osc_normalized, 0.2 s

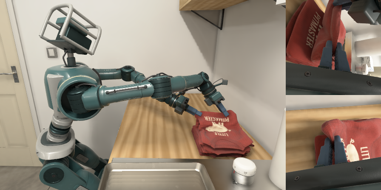R 709 -312 950, 45 -43 -78, -36 -89 28, 7. L 588 -265 946, 62 -70 -36, -26 -61 75, 7. Base. Camera 40 -943 1329, 33 89 -32, 94 -35 -1

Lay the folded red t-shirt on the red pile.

[0.030, 0.058, -0.088, -0.079, 0.026, -0.003, 0.90, 0.026, 0.051, -0.081, 0.018, -0.010, 0.001, 0.90, 0.000, 0.000, 0.000]
